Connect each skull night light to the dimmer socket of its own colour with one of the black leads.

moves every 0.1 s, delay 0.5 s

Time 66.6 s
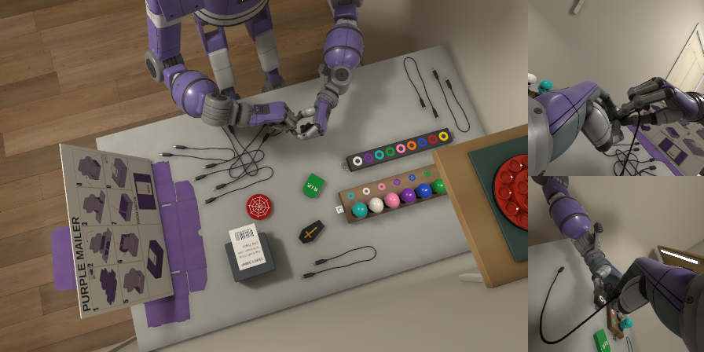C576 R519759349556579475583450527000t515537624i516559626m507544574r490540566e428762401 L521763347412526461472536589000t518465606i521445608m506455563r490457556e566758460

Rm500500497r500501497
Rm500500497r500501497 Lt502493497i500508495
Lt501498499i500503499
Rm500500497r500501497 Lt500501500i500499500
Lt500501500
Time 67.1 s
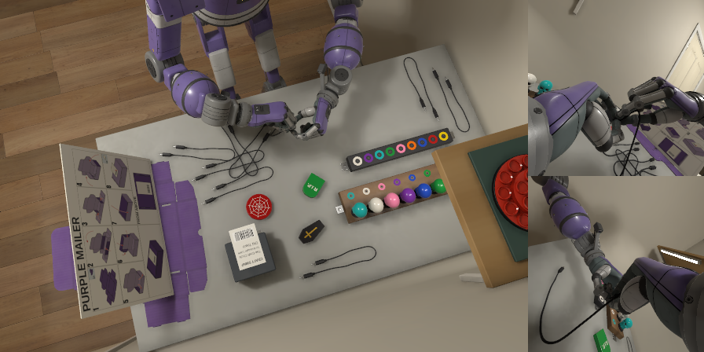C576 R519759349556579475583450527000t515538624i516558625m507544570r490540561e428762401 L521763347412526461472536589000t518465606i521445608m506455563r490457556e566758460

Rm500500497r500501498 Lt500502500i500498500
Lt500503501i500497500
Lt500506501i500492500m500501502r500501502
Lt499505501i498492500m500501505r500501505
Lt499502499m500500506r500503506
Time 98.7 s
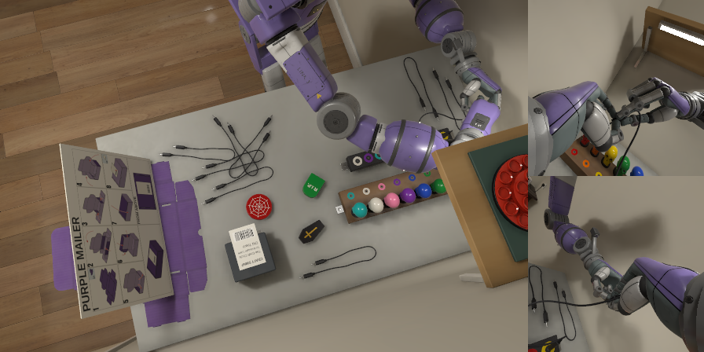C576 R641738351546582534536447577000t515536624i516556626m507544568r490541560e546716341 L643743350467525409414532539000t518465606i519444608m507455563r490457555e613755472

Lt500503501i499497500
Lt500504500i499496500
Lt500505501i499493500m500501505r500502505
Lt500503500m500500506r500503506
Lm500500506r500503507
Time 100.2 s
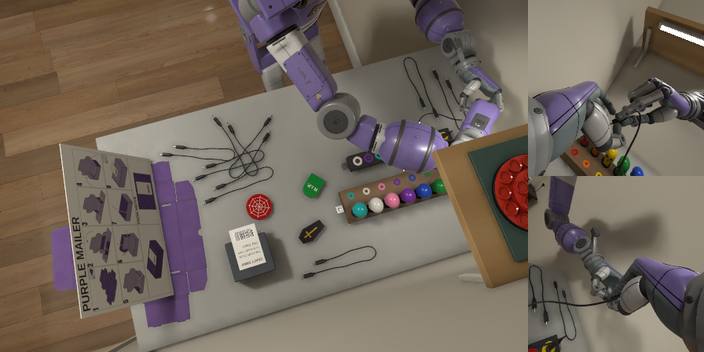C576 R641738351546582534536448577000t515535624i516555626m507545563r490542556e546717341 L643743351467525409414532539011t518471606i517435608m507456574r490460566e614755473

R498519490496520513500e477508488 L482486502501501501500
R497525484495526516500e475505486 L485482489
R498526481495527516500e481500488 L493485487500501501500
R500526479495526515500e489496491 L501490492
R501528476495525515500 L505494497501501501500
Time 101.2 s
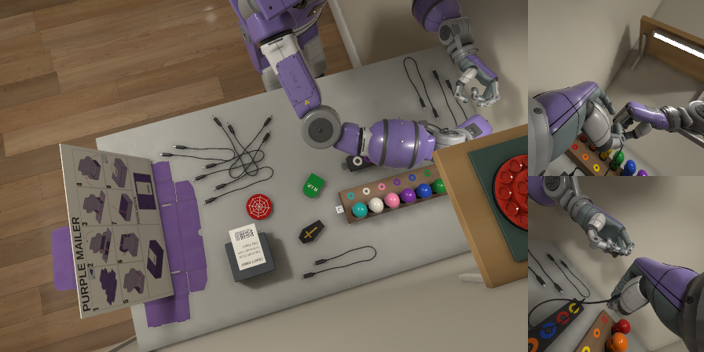C576 R640755339526596504584475548000t515535624i516555626m507545563r490543556e536718335 L639737357465526410414529542011t518471606i517435608m507456574r490460566e612754478

R500525496499503501500
R500513498
hold
hold
hold
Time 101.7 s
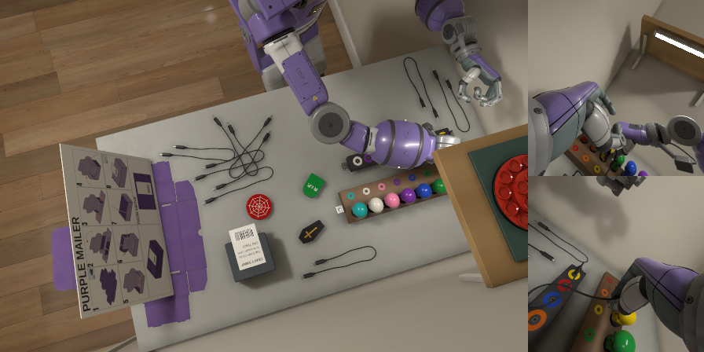C576 R640775328509599493597493523000t515535624i516555626m507545563r490543556e541720339 L640737357465526410414528542011t518471606i517435608m507456574r490460566e613754478

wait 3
R502502500504500501500
R503504500507500502500
R502506501
R501508500502500500500
R499509499
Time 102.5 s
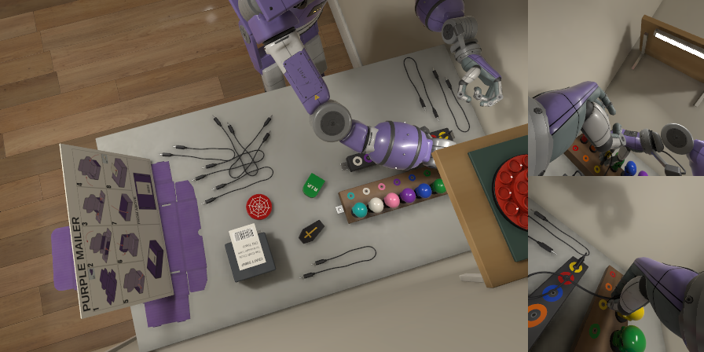C576 R640778327509599492597493522000t515535624i516555626m507545563r490543556e542721340 L640737357465526410414529542011t518471606i517435608m507456574r490460566e613754478

R500508500500500500500
R500506500
hold
hold
R499506499t502523491i504476489m500500499r500501500
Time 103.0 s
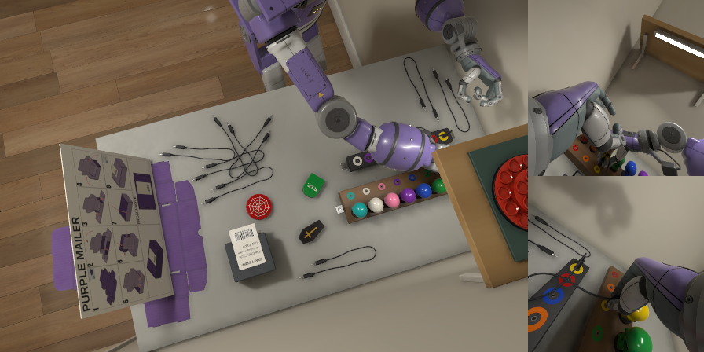C576 R640781328507600500597493522000t515535624i516555626m507545563r490543556e545722343 L640737357465526410414529542011t518471606i517435608m507456574r490460566e613754478

R499507499t503524490i505475488
R499508499
R499507499i504474488
hold
R498507500
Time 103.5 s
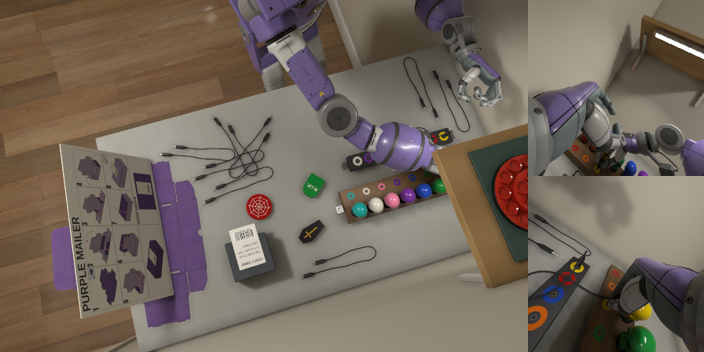C576 R641782328507600499597493522000t515535624i516555626m507545563r490543556e546722344 L640737357465526410414529542011t518471606i517435608m507456574r490460566e613754478

hold
hold
R499502500t502523491i504474488
R500499500t502516494i503482492m500500502r500499502
R500499500500500500500t500502498i500498497m500499506r500497506
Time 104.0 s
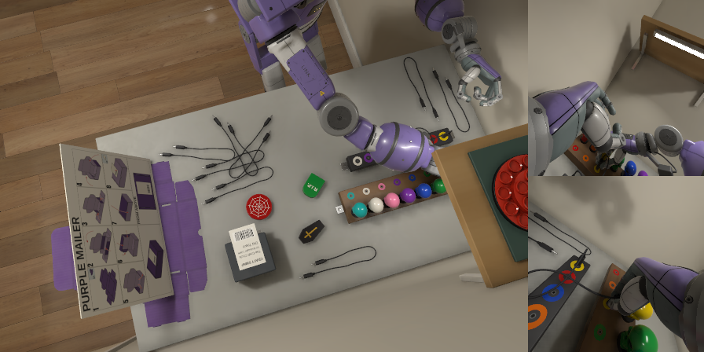C576 R641783328508600499597493522000t515536624i517555626m507545563r490543556e546722344 L640737357465526410414529542011t518471606i517435608m507456574r490460566e613754478

R500499500t499493500i498509499m500497509r500499507
Rt499491500i496511499m500498508r500498507
R501497500t499491501i497511500r500499505
R500493500t500496500i499505500m499500504
R500486500t501499500i500501500m499501503
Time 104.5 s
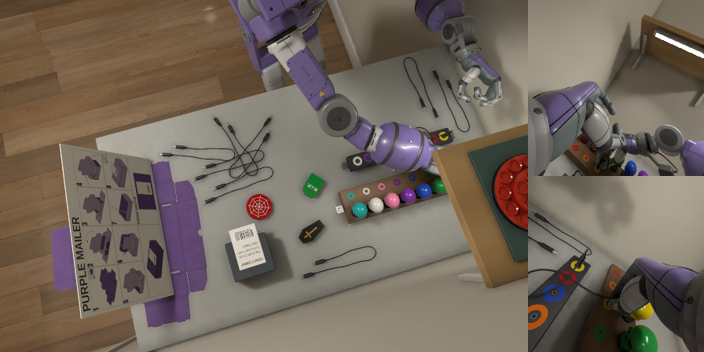C576 R641782328507600499597493522000t516536624i518555626m507545564r490543557e546722344 L640737357465526410414529542011t518471606i517435608m507456574r490460566e613754478

R497473496e492487487
R495462492501500500500m500501500e490482482
R489462483t500501500
R485470477502500500500
R488476480
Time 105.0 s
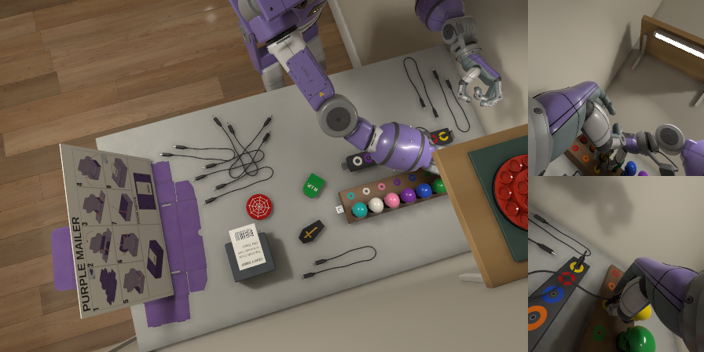C576 R641780328508600499597493522013t514527624i515567625m506543574r490540566e545721343 L640737357465526410414529542011t518471606i517435608m507456574r490460566e613754478

R492485488
R497492495
hold
hold
hold
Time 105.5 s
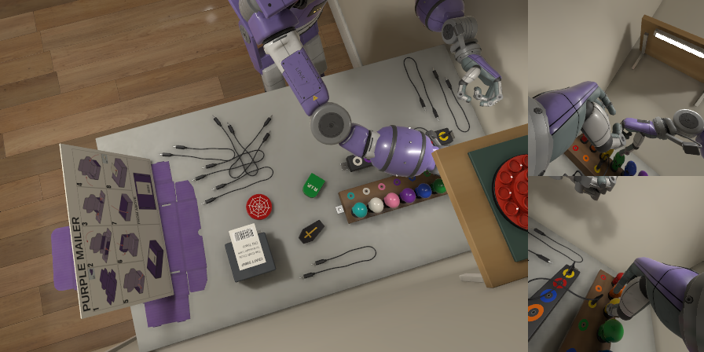C576 R636763320508600501597492521013t515528624i515567625m506544574r490540566e539714334 L640737357465526410414529542011t518471606i517435608m507456574r490460566e613754478

Rt504502501i500503501m500500501
Rt528514497i499521500m499502517r500499507
Rt546533485i503547493m498527545r499508533
Rt546550469i508565477m497579544r495549553
Rt521557457i507552474m499599515r493593532
Rt497547462i509528480m500583482r494592501
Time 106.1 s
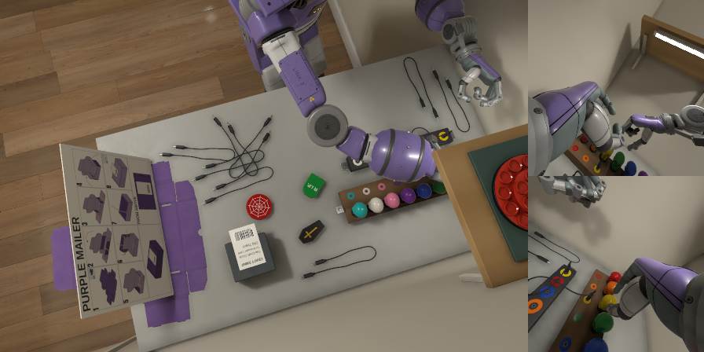C576 R635760318508600501597492521012t515528624i515567625m506544574r490540566e538713334 L640737357465526410414529542011t518471606i517435608m507456574r490460566e613754478

Rt491526477i506511489
Rt495508494i504498502m501512490r500518488
Rt501493507i499461520m500478515r501494504
Rt497483518i495415506m501419518r503446518
Rt485474522i494409465m501392480r506405493
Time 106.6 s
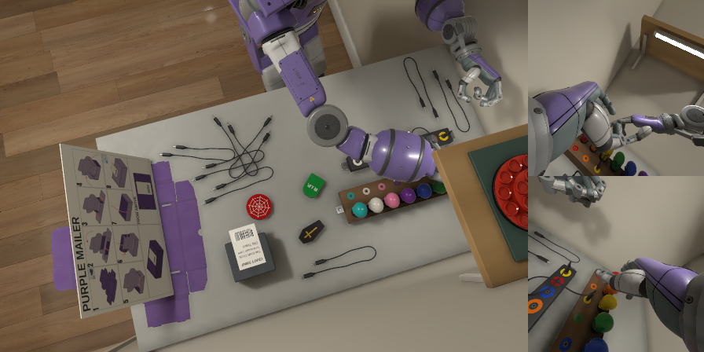C576 R635760318508600501597492521033t570585589i522636604m503629620r484606620e538713334 L640737357465526410414529542011t518471606i517435608m507456574r490460566e613754478

Rt473473520i497443446m501418442r506412453
Rt477483510i499484459r504452443
Rt488489505
Rt497496500i500500496m500501493
Rt499497500r500501494
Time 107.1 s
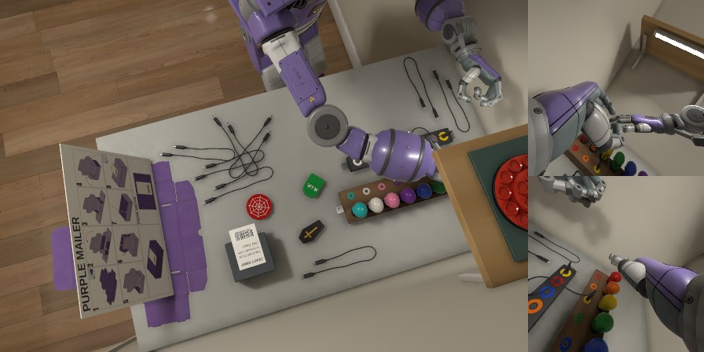C576 R635760318508600501597492521000t560590588i523577616m505598626r485606619e538713334 L640737357465526410414529542011t518471606i517435608m507456574r490460566e613754478

R500503502t499498499r500501495
R500507504
R501514510
R503520519
R504528525501499499500
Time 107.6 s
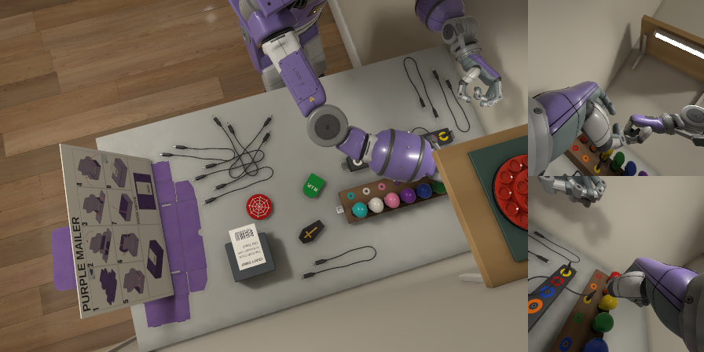C576 R635760318508600501597492521000t536567602i521542564m505540565r490537563e538713334 L640737357465526410414529542011t518471606i517435608m507456574r490460566e613754478

R503537527
R502541522
R502539513
R501532505
R500522501
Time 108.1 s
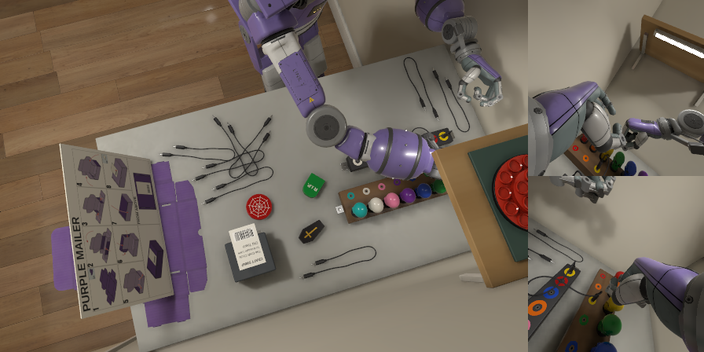C576 R635767324508600501597492522000t535565602i521542564m505540564r490538558e538718336 L640737357465526410414529542011t518471606i517435608m507456574r490460566e613754478

R499514500
R499510500
R500509500
R499510500
R498511500r500501501
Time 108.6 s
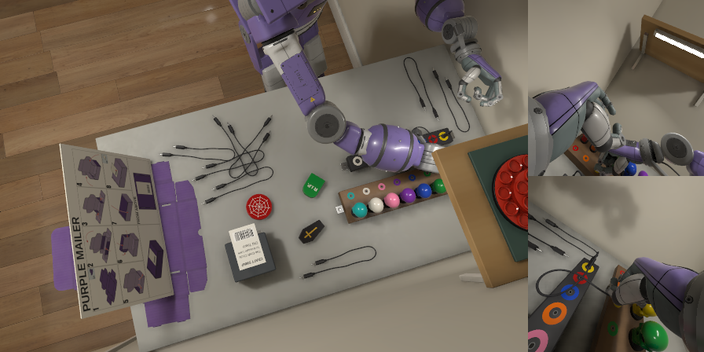C576 R636785332509600502597491522000t535565602i521542564m505540564r490537558e540726342 L640737357465526410414529542011t518471606i517435608m507456574r490460566e613754478

R497513500
R497516499m500499501
R497517498
R496518498r500500502
hold
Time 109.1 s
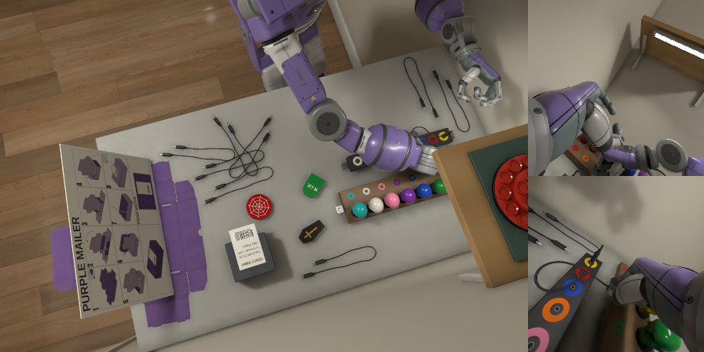C576 R637788332510599502597490522000t535565602i521542564m505540563r490537558e540728343 L640737357465526410414529542011t518471606i517435608m507456574r490460566e613754478

L502501498
Rm501500503r500501502
hold
Rr500501503
R494518499
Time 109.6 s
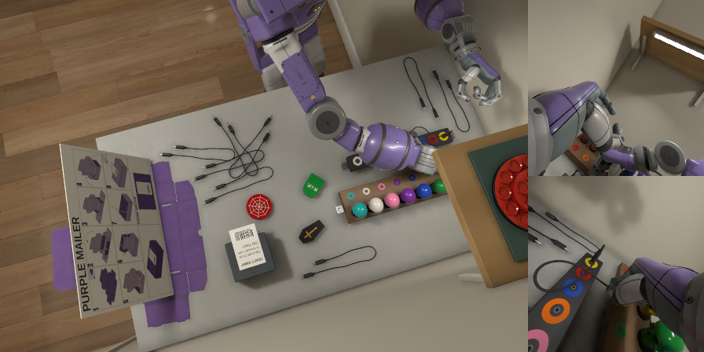C576 R637789332512599501597488522000t535565602i521542564m505540562r490537558e540728344 L639737357465526410414529542011t518471606i517435608m507456574r490460566e613754478

Rm501499503e503500502
R494519500m500499504
Rr499501502
hold
hold
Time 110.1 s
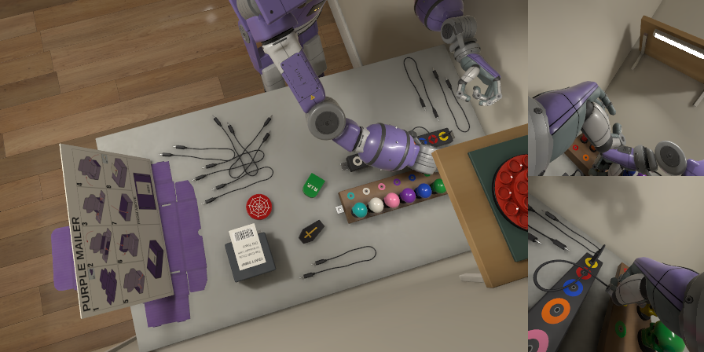C576 R637789332513599501597488522000t535565602i521542564m506540563r491537559e540728344 L639737357465526410414529542011t518471606i517435608m507456574r490460566e613754478

Rm501500502
hold
R495517500m501500501r499501501
R495517500
R495518500
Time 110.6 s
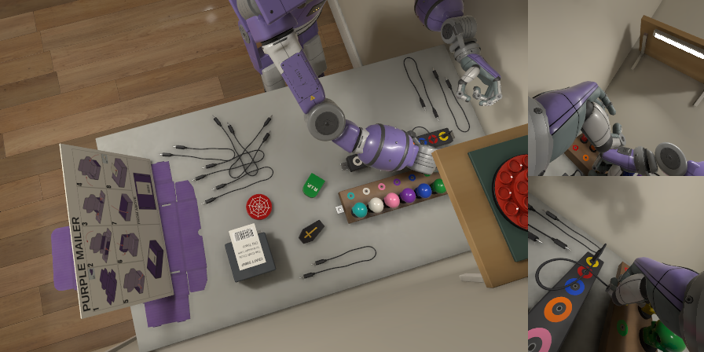C576 R637790332512599501597488522000t535565602i521542564m505540564r491538559e540728343 L639737357465526410414529542011t518471606i517435608m507456574r490460566e613754478

R495519501m501499501r499500501
hold
Rm501499501
hold
hold
R497504500501500502500m501499500r498500501
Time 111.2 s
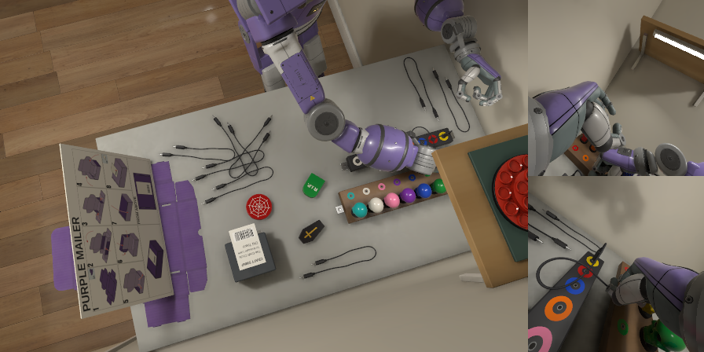C576 R637790332513599501597488522000t535565602i521542564m505541564r490538559e539728343 L639737357465526410414529542011t518471606i517435608m507456574r490460566e613754478

R499488501500500500500
R502472503500499500500
R504459509500498500500m500499499
R504461520500496502500m499500500r501500499
R506471532500494503500m499501500
R508491541501492503500e511494504
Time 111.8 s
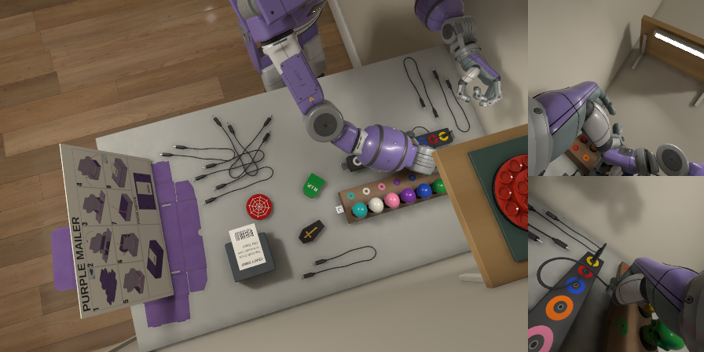C576 R636789332513599501597488522000t535565602i521542564m506540565r489538560e537728342 L640737357465526410414528542011t518471606i517435608m507456574r490460566e613754478

R508512540501492502500
R506528531501494502500
R503535517500497501500
R501530507
R500519501
